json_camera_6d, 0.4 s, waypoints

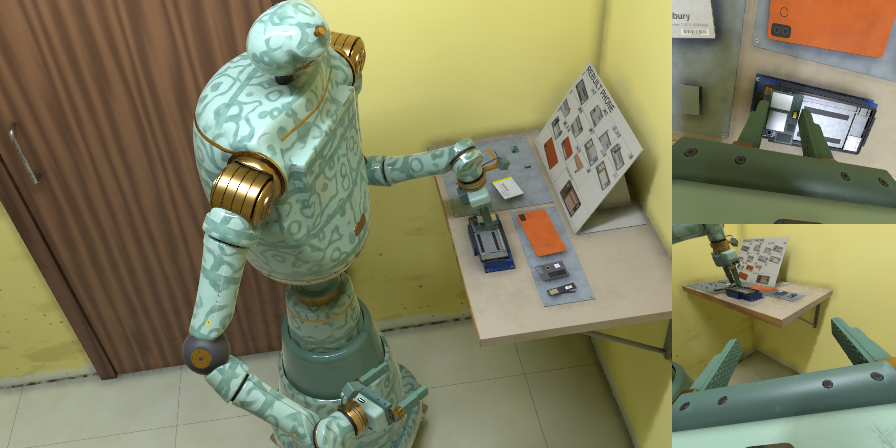R 137 324 1658, 76 -46 45, 60 26 -76, 110. L 382 -19 2027, 38 66 65, 8 67 -74, 38. Base. Camera 2285, -14 -72 -68
{"right": {"position": [0.137, 0.324, 1.658], "rotation": [-0.236, -0.848, -0.475, 0.603, 0.255, -0.756], "gripper": 0.110}, "left": {"position": [0.382, -0.019, 2.027], "rotation": [0.920, -0.334, -0.205, 0.080, 0.673, -0.736], "gripper": 0.038}, "base": [0.000, 0.000, 0.000]}

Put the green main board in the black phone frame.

{"right": {"position": [0.137, 0.324, 1.658], "rotation": [-0.237, -0.848, -0.475, 0.603, 0.255, -0.756], "gripper": 0.110}, "left": {"position": [0.382, -0.016, 2.028], "rotation": [0.920, -0.333, -0.206, 0.077, 0.670, -0.738], "gripper": 0.036}, "base": [0.000, 0.000, 0.000]}
